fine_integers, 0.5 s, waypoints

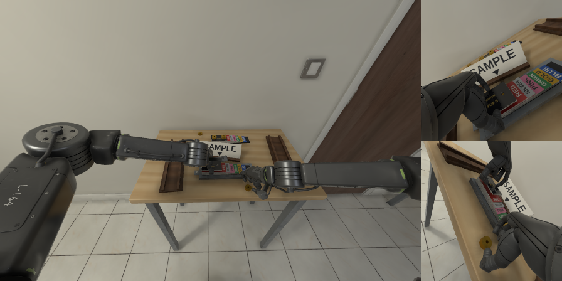R 447 -160 19, 0 0 -100, 87 50 0, 21, tips 13 15 90, 14 62 91, 5 37 62, -8 34 55, -18 33 50. L 529 -20 45, 0 -23 -97, -100 0 0, 29, tips 13 -12 91, 13 -68 92, 6 -38 54, -8 -35 50, -17 -32 46. Base. Camera 139 -3 508, 77 -2 -64, -2 -100 0
44686,-16018,1862,15680,27168,10,2149,1306,1525,9042,1367,6195,9113,502,3672,6158,-831,3376,5460,-1789,3322,4981,52911,-1951,4458,20969,-21003,2458,2854,1316,-1153,9126,1338,-6768,9176,557,-3765,5436,-794,-3464,4953,-1680,-3245,4551,0,0,0

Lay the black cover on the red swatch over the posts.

44693,-15933,493,15686,27179,12,2297,1308,1454,9025,1361,6361,9095,503,3671,6227,-837,3378,5536,-1766,3350,5001,52800,-1993,4000,20970,-21002,2459,1326,1319,-1699,9042,1394,-6266,9075,558,-3774,5438,-803,-3469,4920,-1633,-3247,4586,6,5,-1
